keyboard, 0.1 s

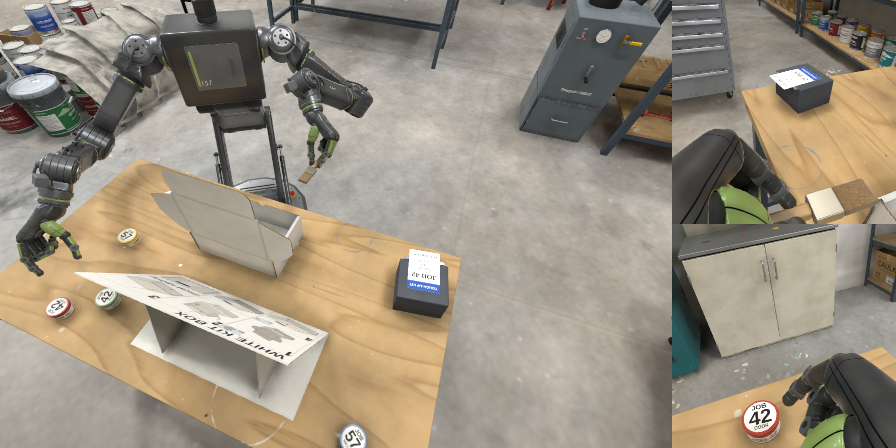R -657 660 405, 39 74 -55, -83 2 -56, 43, tips 15 7 125, 15 86 126, 6 44 74, -10 40 66, -21 39 60. L -49 603 703, -26 79 -56, -90 1 44, 1, tips 16 -35 125, 16 -56 126, 6 -45 63, -11 -43 56, -22 -42 51. Base. Camera 767, 1 78 62, 100 -1 0

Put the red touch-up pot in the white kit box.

R> a9 f5 s15 i1 e1 j1 L> x1
